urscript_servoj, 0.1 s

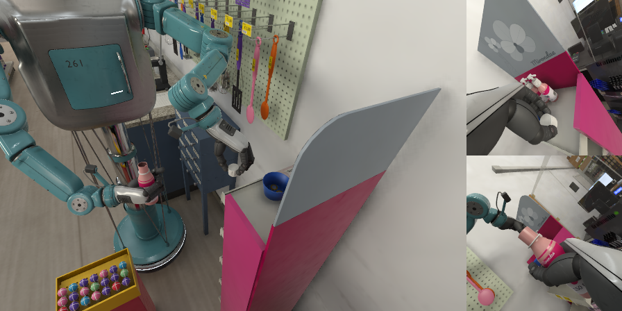R joints 53 4 -107 36 -138 -53 -63, 472 95 69, -31 95 5, 95 31 7, 0, tips 40 47 118, 18 35 103, 5 30 81. L joints 78 27 -83 73 37 -88 91, 609 252 153, 6 6 -100, -71 -70 -9, 22, tips 15 -26 124, 21 -62 125, 4 -64 126. Torso joints 626. Camera 981 17 581, -64 40 -66, 49 87 5
servoj([0.9269, 0.0750, -1.8710, 0.6232, -2.4157, -0.9245, -1.0982]) # right
rq_move(255) # right
set_thumb([0.040, 0.047, 0.118]) # right
set_index([0.018, 0.035, 0.103]) # right
set_middle([0.005, 0.030, 0.081]) # right
servoj([1.3580, 0.4749, -1.4539, 1.2675, 0.6492, -1.5388, 1.5909]) # left
rq_move(197) # left
set_thumb([0.015, -0.026, 0.124]) # left
set_index([0.021, -0.062, 0.125]) # left
set_middle([0.004, -0.064, 0.126]) # left
set_torso([0.626])

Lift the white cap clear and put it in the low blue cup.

servoj([0.9284, 0.0773, -1.8711, 0.6288, -2.4158, -0.9204, -1.1009]) # right
set_thumb([0.040, 0.056, 0.115]) # right
set_index([0.016, 0.027, 0.097]) # right
set_middle([0.006, 0.031, 0.077]) # right
servoj([1.3312, 0.5115, -1.4347, 1.1414, 0.6206, -1.4686, 1.5676]) # left
rq_move(236) # left
set_thumb([0.015, -0.037, 0.122]) # left
set_index([0.021, -0.057, 0.124]) # left
set_middle([0.004, -0.057, 0.123]) # left
